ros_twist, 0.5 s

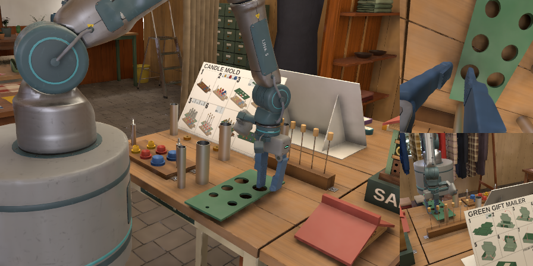R 551 65 40, -1 0 -100, -48 88 0, 30. Base. Camera 60 -791 522, 31 89 -33, 95 -32 3

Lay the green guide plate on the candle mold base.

twist: {linear: {x: 0.003, y: -0.007, z: -0.047}, angular: {x: 0.00, y: 0.00, z: -0.01}}
gripper: {position: 0.030}
cmd_vel: {linear: {x: 0.000, y: 0.000}, angular: {z: 0.000}}
